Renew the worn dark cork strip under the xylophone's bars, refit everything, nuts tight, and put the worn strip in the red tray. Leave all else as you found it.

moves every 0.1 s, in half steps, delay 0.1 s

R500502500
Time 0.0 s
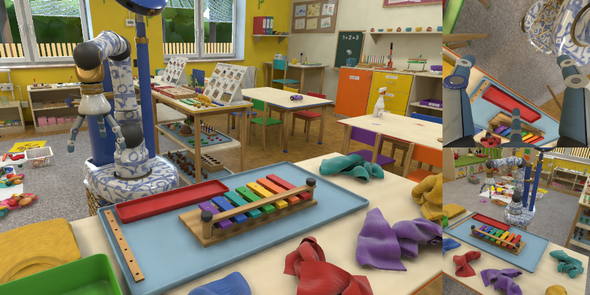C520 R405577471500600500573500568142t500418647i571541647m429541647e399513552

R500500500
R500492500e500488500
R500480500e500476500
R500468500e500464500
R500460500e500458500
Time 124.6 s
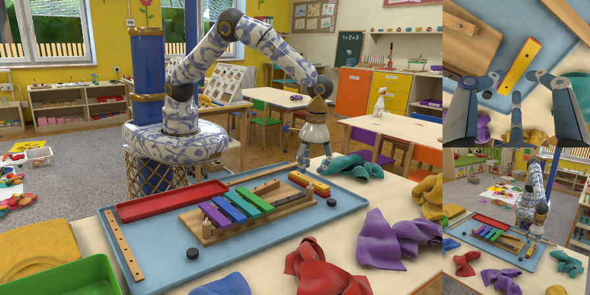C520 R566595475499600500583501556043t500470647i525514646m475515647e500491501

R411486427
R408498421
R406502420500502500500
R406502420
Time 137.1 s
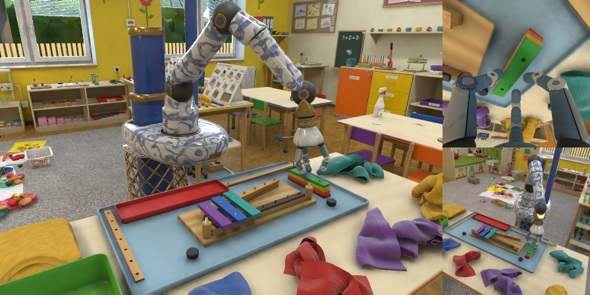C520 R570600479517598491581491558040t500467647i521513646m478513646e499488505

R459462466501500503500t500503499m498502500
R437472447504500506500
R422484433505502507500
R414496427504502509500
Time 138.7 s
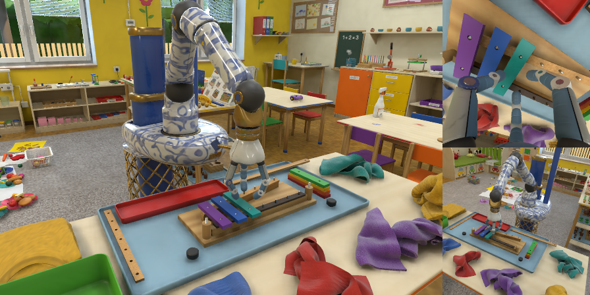C520 R514597431499600499584501555042t500471646i525514647m475515646e473491485

hold
hold
R500504500
R498508499
R497512501
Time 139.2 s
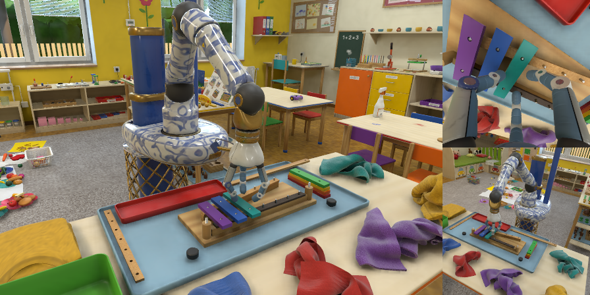C520 R513598431499600499584501555042t500471646i525514647m475515646e473491485

R499514502502498501500
R499514502
R500514500
R500512500
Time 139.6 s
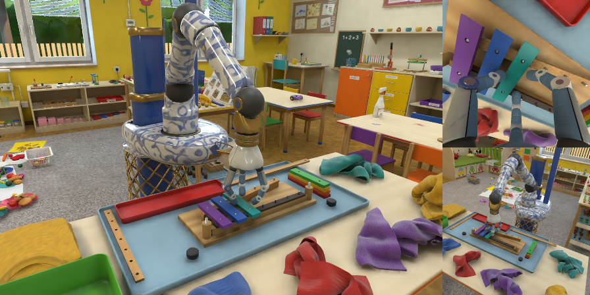C520 R513601431499600500583501555042t500471646i525514647m475515646e474493484

R500512500
R500510500
hold
hold
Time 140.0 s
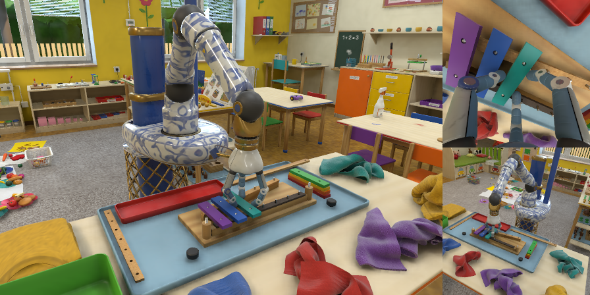C520 R513602431499600500583501555042t500471646i525514647m475515646e474493483

hold
Rt500501500i498499500m501499500
Rt500504500i495498500m504498500
hold
Rt500499500i499500500m504498500
Rm504497500
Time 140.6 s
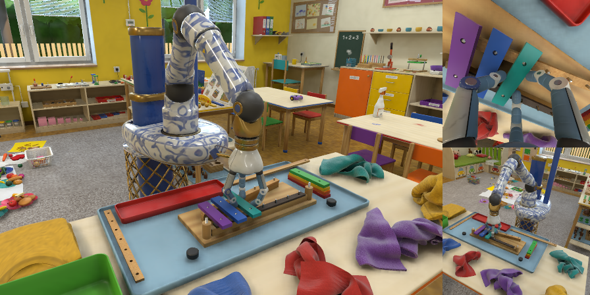C520 R513602431499600500583501555037t500472647i522514647m478514647e474493483

Rm504497500
R499504502t500503499i497497499m501498499
Rt500507499i493495498m503497498
R500502500
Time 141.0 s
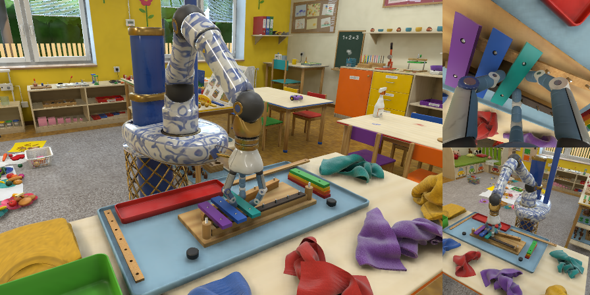C520 R513603431499600500583501555036t500471646i521513647m480512646e474493483

R500498500i496496498
R500494500i499496499
R500486500t500505498m502496499
R498480499
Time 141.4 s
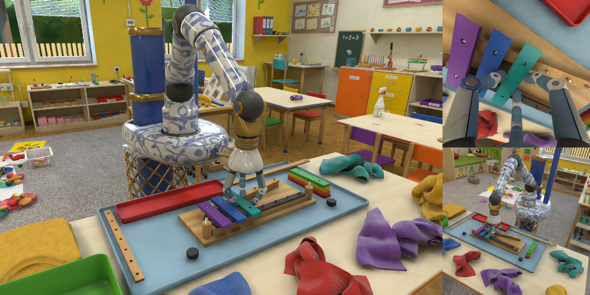C520 R513601431499600500583501555033t500472647i518512646m481512646e474493484

R491472495i497497498m503497498
R477464488
R450468479
R425478466
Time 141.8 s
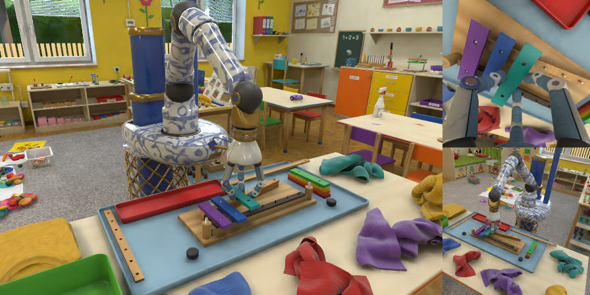C520 R510594430499600500583501555031t500472647i517512645m482512645e470490486

R407488457
R398496454
R392502451
R392506451i499496500m501497500
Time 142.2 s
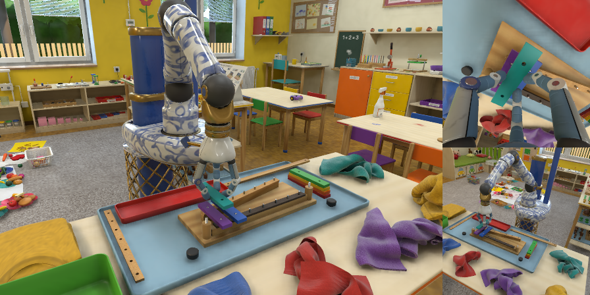C520 R490592421499600500583501555031t500472647i517512645m483512645e459490484

R398524454
R408544460
R434560471i498497499m502497499
R460570482
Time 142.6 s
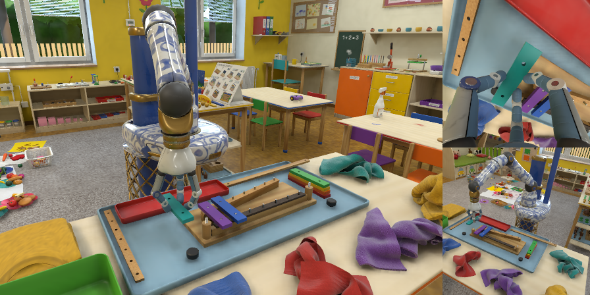C520 R469598411499600500583500555031t500472647i517512646m482512646e451497478

R482562491
R493548496
R498526499498502499500
hold
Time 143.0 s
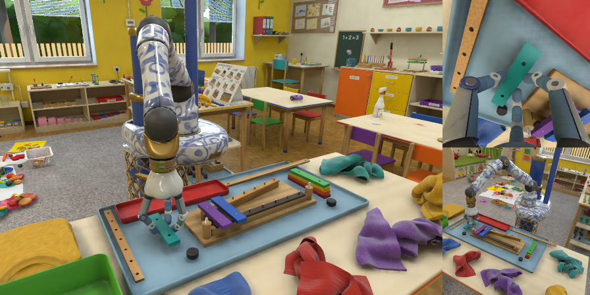C520 R465610409499600500583501555031t500472647i517512646m483512646e450502474

hold
hold
hold
R499506502
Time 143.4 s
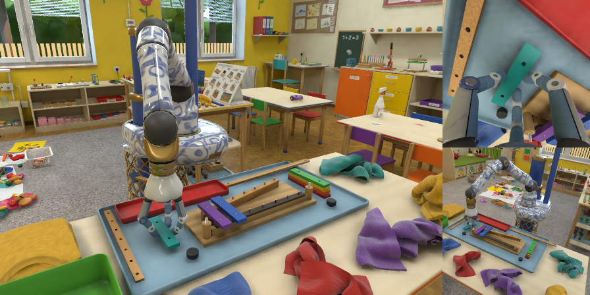C520 R465610409500600500584501555031t500472647i517512646m483512646e450502474

R499510502
R499512502
R502512501
R502512501
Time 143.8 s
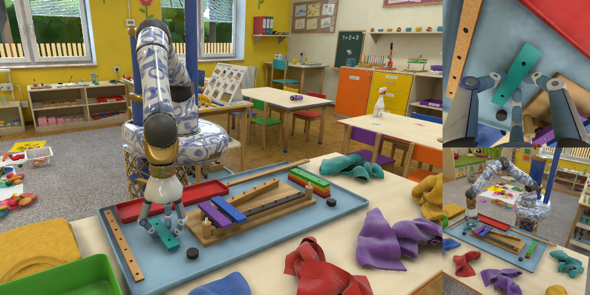C520 R465612409500600500584501555031t500472647i517512646m483512646e450503474

R500512500
R500512500
R500502500
hold
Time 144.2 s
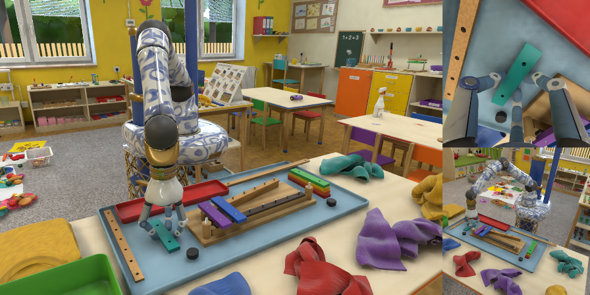C520 R465612409499600500584501555031t500472646i517512646m483512646e450503474

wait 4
Rt500502499i499498499m501498499
R502502501t500501500i499500500m501500500
R504500502t500499500i501501500m499501500
R502498501t500498500i502501500m498501500
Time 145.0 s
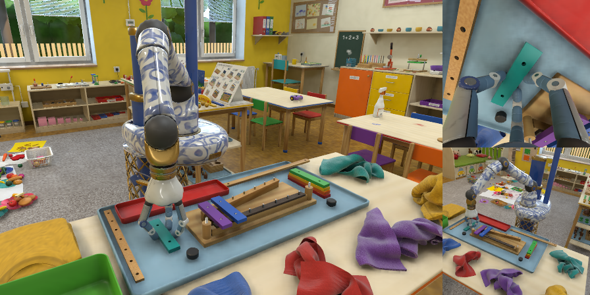C520 R466612410499600500584501555032t500471647i517513646m483513646e450503474

R502494501t500498500i503501500m497501500
R500490500t500498500i503501500m497501500
R499482502t500499500i505502500m495502500
R500474500t500501500i505501501m495501501
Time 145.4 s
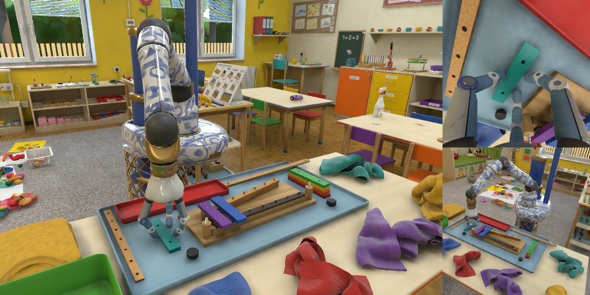C520 R466610410499600500584501555039t500468647i521514646m479514646e450502475

R502464501i505501501
R508454502m497500501
R526442511i502500500
R549440518
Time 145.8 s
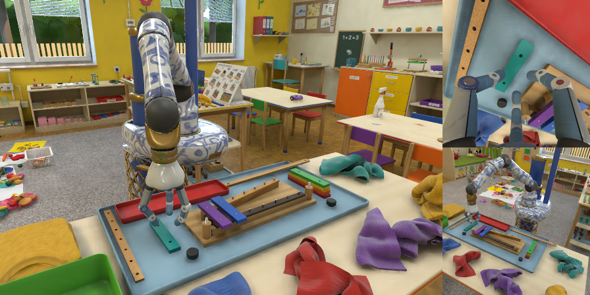C520 R468599411500600500584501555043t500470647i525515647m475515647e451496479

R576454528
R596474536
R603490540
R605500541
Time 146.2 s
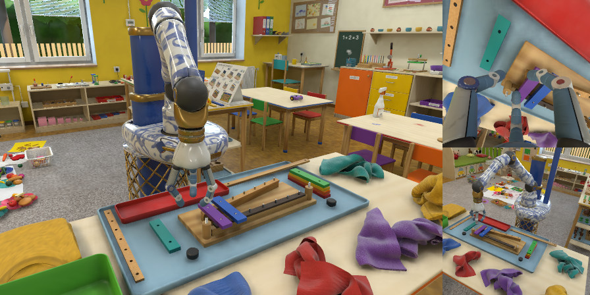C520 R487592418499600499584501555044t500470647i526515647m475515647e460491483

R592512536501500498500
R575520529
R549526518
R529528510
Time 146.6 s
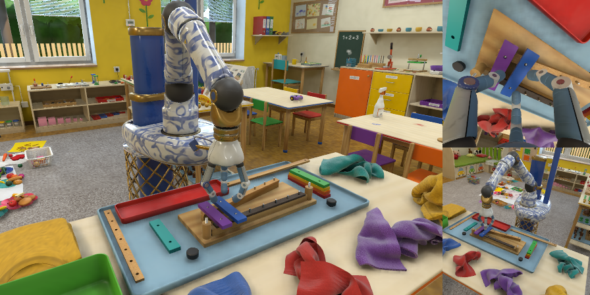C520 R503596424500600500584500555044t500470647i526515647m475515647e468492484

R512518504
hold
hold
R498504499
R500508500
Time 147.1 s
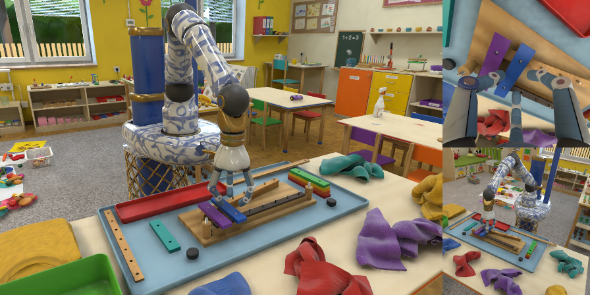C520 R504598425500600500584500555044t500470647i526515647m475515647e468492483

R500512500500498500500
R501514498
R499514497501498498500
R500512500
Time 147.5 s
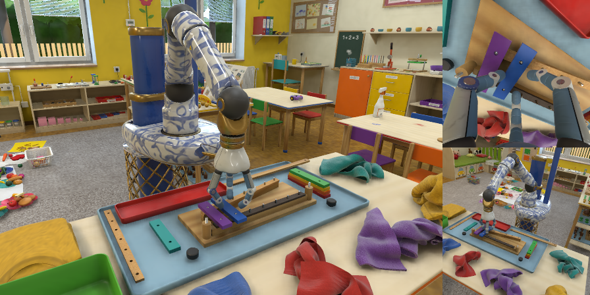C520 R505600425500600500583500555044t500470647i526515647m475515647e468494482

R500512500500500500500
R500512500
R500512500
R500510500
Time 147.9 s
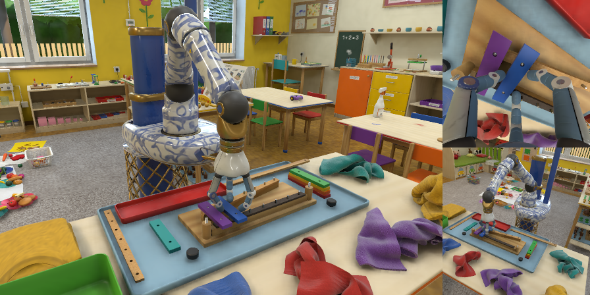C520 R505602424500600500583500556044t500470647i526515647m475515647e469495481

hold
hold
Rt500502500i499499500m501500500
Rt500505500i496498500m504498500
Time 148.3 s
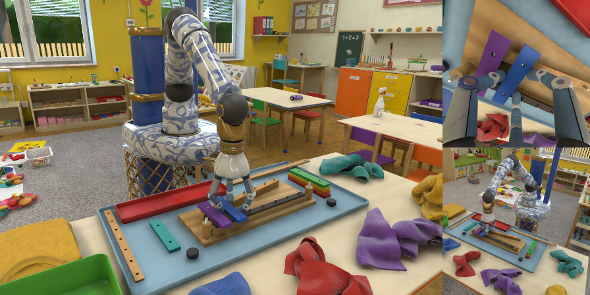C520 R505602424501600500583500556043t500470647i526515647m475514646e469495481

Rt500505500
Rt500499500i496498500
Ri496497500m499500500
Rt500499499i496497500
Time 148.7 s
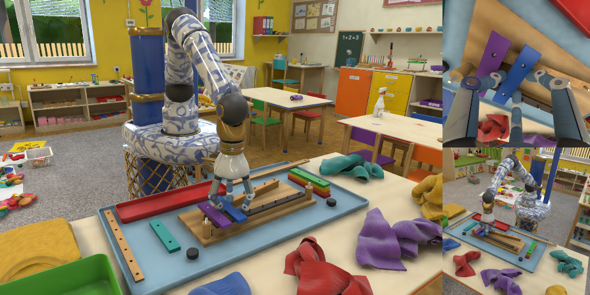C520 R505603424500600500583500556038t500471647i522514647m478513646e469495481

Ri496497500
Rt500502499i498498499m501499499
Rt500506498i495496497m506496498
hold
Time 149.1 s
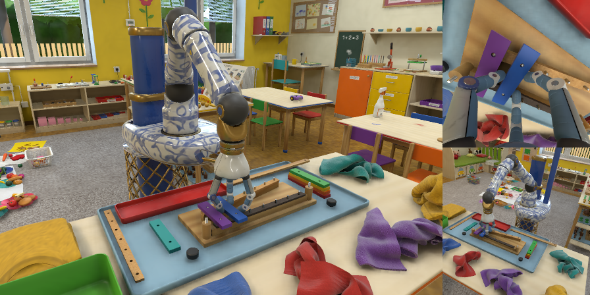C520 R505603424500600500583500556036t500471646i519512647m478513646e469495481

Ri497497498
R500498500t500505499m502498499
R500494500i499497499m500498500
R500486500m500497500
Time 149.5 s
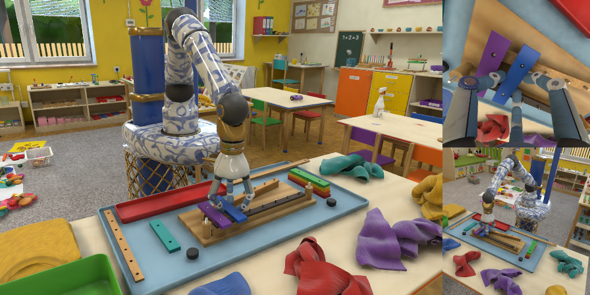C520 R505602424500600500583500556032t500471646i517511646m481512645e469495481

R500480500
R490472497
R477466493i499496499
R453470482
